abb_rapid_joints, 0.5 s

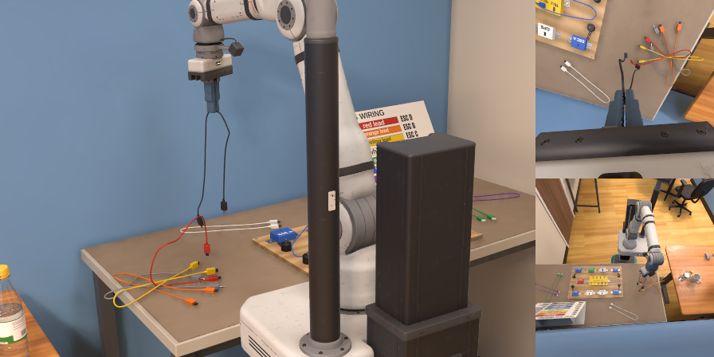R joints -8 14 84 -1 82 -20, 565 67 1224, 1 -1 -100, -47 88 -1, 3. Torso joints 514. Base. Camera -1044 737 1576, 85 -43 -29, -46 -89 -3
MoveAbsJ [-7.8,14.3,83.8,-0.6,81.5,-20.0], vmax, fine, tool0;
g_MoveTo 2.6;
Set_torso [513.8];
Set_base [0.0,0.0,0.0];

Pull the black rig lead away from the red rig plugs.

MoveAbsJ [-5.8,15.8,81.5,-0.8,82.0,-22.0], vmax, fine, tool0;
g_MoveTo 4.7;
